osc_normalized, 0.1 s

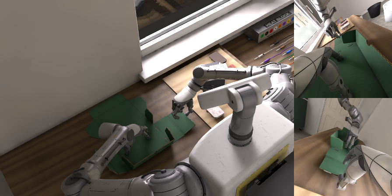R 557 -218 806, -11 22 -97, 17 96 20, 22, tips 15 22 124, 18 74 123, 7 47 80, -11 44 72. L 579 29 796, -1 -5 -100, -14 99 -4, 104, tips 8 13 132, 25 -111 135, 7 -112 135, -11 -44 71. Base. Camera -392 584 2383, 55 -36 -75, -62 -78 -8

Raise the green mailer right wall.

[0.002, 0.031, 0.048, 0.011, 0.000, -0.001, 0.85, 0.000, 0.007, -0.002, 0.000, 0.000, 0.000, 0.000, 0.000, 0.000, 0.000, 0.000, 0.000, 0.000, 0.000, 0.000, 0.000, 0.000, 0.000, -0.81, 0.000, 0.000, 0.000, 0.000, 0.000, 0.000, 0.000, 0.000, 0.000, 0.000, 0.000, 0.000, 0.000, 0.000, 0.000]
